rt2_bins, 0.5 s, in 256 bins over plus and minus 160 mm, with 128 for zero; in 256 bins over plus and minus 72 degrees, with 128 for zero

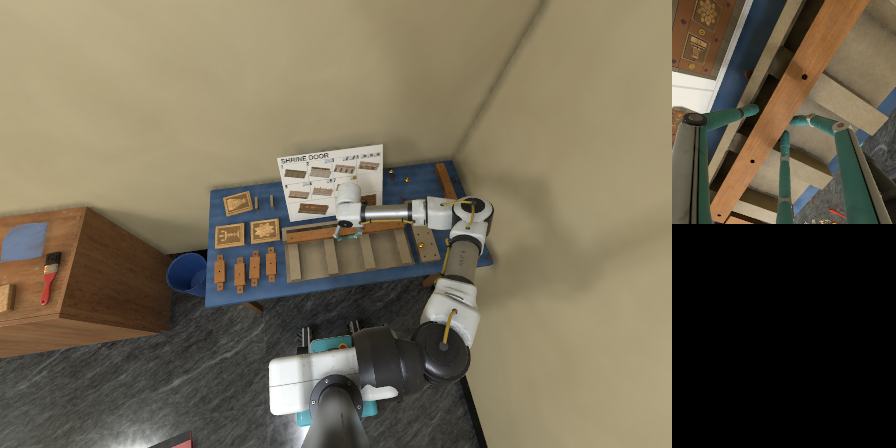R 503 -118 60, -3 0 -100, -100 -2 3, 41, tips 0 -50 199, 12 9 199, -13 10 199. Base. Camera 41 -16 1155, 43 -5 -90, -13 -99 0

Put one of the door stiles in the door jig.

0 128 128 128 128 128 128 140 128 125 129 138 133 128 118 132 128 128 128 128
